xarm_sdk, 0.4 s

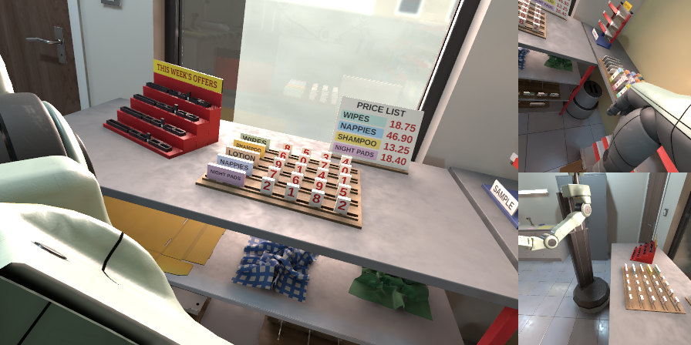R 310 -656 1075, 0 0 -100, 100 0 0, 80, tips 20 -13 147, 20 121 150, 8 53 90, -13 48 80. Base. Camera 173 -541 1269, 55 70 -46, 82 -56 14
arm.set_servo_cartesian([310.2, -656.0, 1074.9, 180.0, 0.0, 89.9])
arm.set_gripper_position(593)
arm.move_thumb(19.5, -13.0, 147.5)
arm.move_index(19.7, 120.5, 149.8)
arm.move_middle(7.8, 52.6, 89.6)
arm.move_ring(-13.2, 48.2, 79.9)
base.move(0.0, 0.0, 0.0)

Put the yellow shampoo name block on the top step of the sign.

arm.set_servo_cartesian([357.4, -616.8, 1052.2, 179.2, -0.3, 91.8])
arm.set_gripper_position(472)
arm.move_thumb(19.7, -0.6, 148.6)
arm.move_index(19.8, 110.0, 150.1)
arm.move_middle(7.7, 52.4, 89.9)
arm.move_ring(-13.1, 48.2, 80.6)
